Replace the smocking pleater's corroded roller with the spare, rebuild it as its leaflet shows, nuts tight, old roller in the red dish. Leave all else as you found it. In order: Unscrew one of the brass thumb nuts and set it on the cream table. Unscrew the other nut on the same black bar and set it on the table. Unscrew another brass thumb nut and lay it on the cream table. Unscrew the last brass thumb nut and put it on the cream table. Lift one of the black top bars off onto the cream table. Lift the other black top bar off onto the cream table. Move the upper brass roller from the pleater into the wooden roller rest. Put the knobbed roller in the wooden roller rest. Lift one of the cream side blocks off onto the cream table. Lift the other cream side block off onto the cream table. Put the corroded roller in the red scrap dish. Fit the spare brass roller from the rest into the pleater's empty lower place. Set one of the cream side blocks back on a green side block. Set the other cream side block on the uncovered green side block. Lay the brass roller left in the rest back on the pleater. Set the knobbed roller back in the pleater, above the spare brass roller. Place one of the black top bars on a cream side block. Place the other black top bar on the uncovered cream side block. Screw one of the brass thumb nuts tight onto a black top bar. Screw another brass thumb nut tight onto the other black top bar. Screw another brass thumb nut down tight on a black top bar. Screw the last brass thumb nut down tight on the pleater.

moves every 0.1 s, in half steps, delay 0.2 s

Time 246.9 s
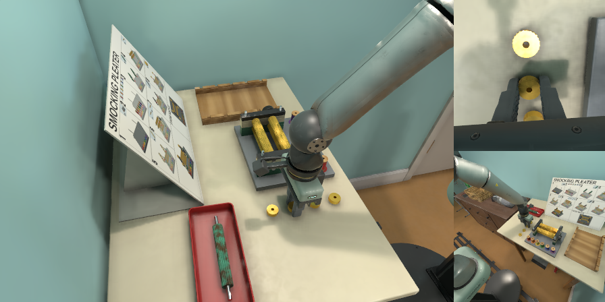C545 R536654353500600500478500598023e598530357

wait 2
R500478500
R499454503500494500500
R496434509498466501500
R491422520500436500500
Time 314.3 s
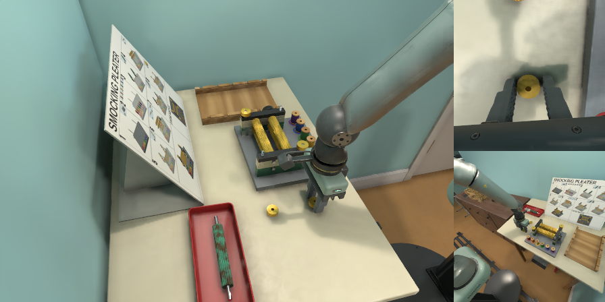C545 R548654356500600500478500598031e605524353

hold
hold
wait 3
R500480500
R499454503500494500500
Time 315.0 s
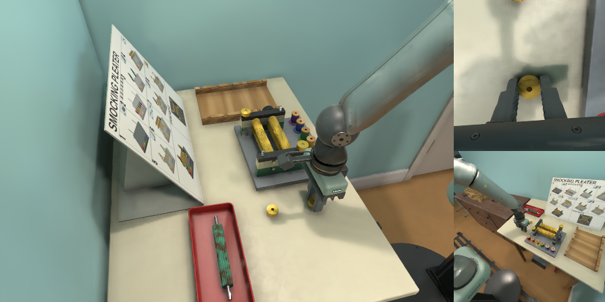C545 R548654356500600500478500598024e605524353

R498428513500462500500
R494414525500428500500
R491404543500408500500
R486406559500400500500
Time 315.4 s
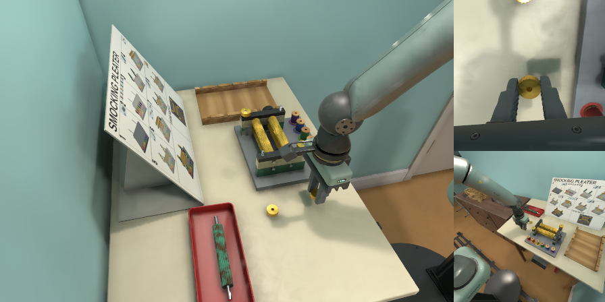C545 R547639359500600500452500588024e614519356

R482426576500396500500
R478450592502396499500
R475472606500396500500
R474486616500394500500
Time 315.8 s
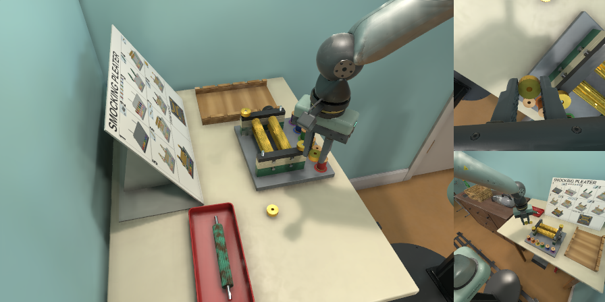C545 R544624372500600500408500538024e620516365

R474494620501394502500
R474494616501396502500
R476494608500406500500
R478494592500418500500
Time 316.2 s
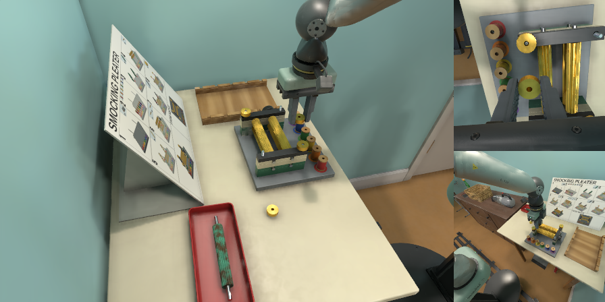C545 R538620400500600500412500452024e616521379

R486496566501440502500
R491498543501462502500
R493498523500478500500
R496500512500488500500
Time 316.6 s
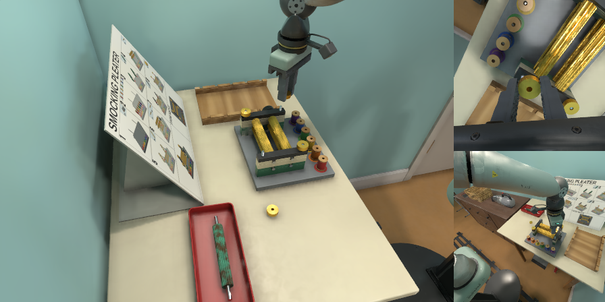C545 R535619415500600500442500419024e614526389

R499498505
R501500502500498500500
hold
hold
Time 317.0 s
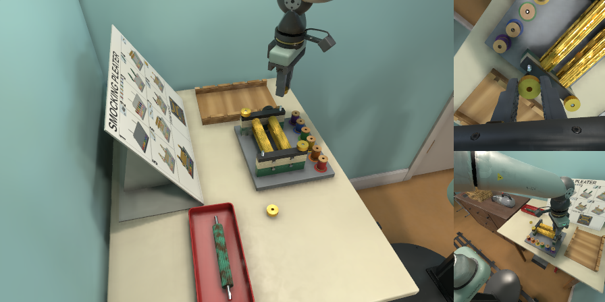C545 R534619418500600500448500414024e613527390

R500514500
R502528499
R502536499
R500534500
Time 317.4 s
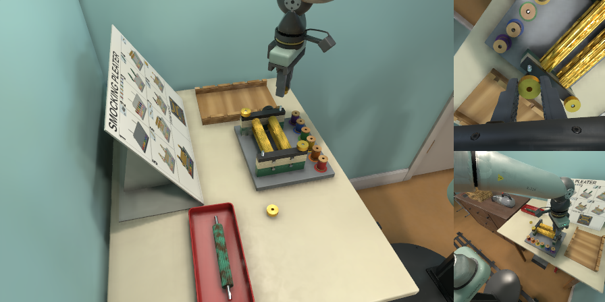C545 R534621418500600500449500414024e612528391

R500526500
R500518500
R500514500
R499516498
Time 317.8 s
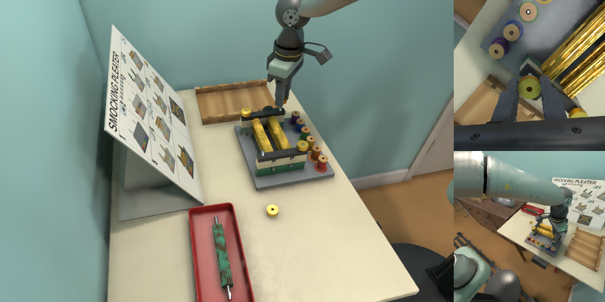C545 R534628418500600500449500414024e611530392

R499516498
R500514500
R500508500
hold
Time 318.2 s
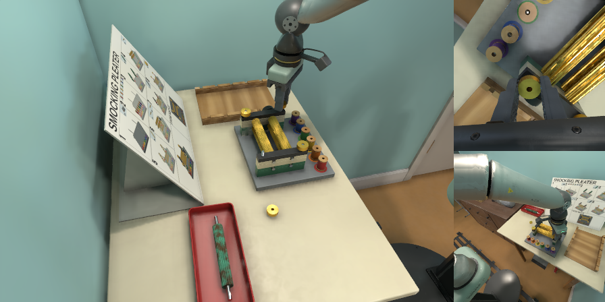C545 R534632418500600500449500414024e610531392

hold
R500502500500550500500
R500502500500600500500
R500502500500618500500
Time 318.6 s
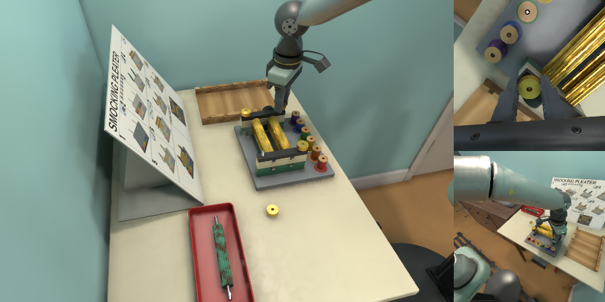C545 R534632418500600500429500430024e609530391

R500502500500618500500
R500502500500618500500
R500502500500618500500
R500502500500618500500
